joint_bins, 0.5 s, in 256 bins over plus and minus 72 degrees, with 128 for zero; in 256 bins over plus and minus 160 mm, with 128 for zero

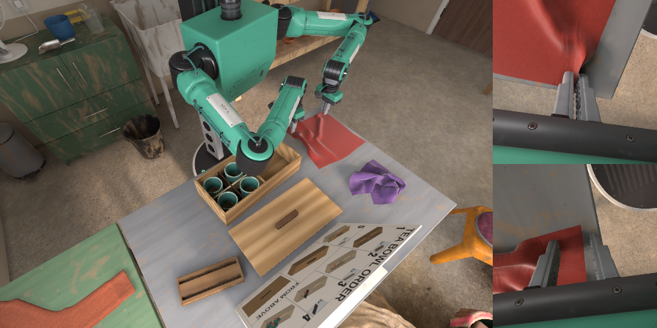R joints 80 14 -95 124 -103 90 37, 349 26 13, 2 -1 -100, -96 27 -2, 35. L joints 75 56 -88 134 75 -88 -21, 406 214 13, 2 0 -100, -99 16 -2, 4. Torso joints 500. Base. Camera 772 -667 800, -43 42 -80, 73 69 -3

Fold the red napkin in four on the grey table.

128 128 128 127 128 128 126 38 128 128 128 128 128 128 128 15 128 128 128 128
